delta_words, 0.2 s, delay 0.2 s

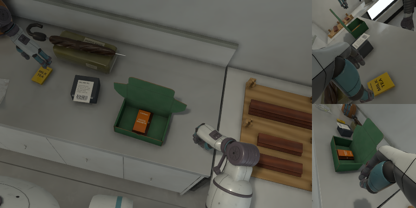R 289 1140 372, -7 99 11, -55 -13 82, 0, tips 20 50 152, 30 64 155, 6 64 154. L -460 1215 774, 4 100 2, -91 3 41, 80, tips 21 -8 153, 30 -108 154, 5 -108 154. Base. Camera 1342, 8 90 42, 100 -9 0

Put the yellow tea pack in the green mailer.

R right 0t501502500i500498500m500500500 L down 57 near 5 tipleft 1 open 1t500500500i500500500m500500500 B500500500
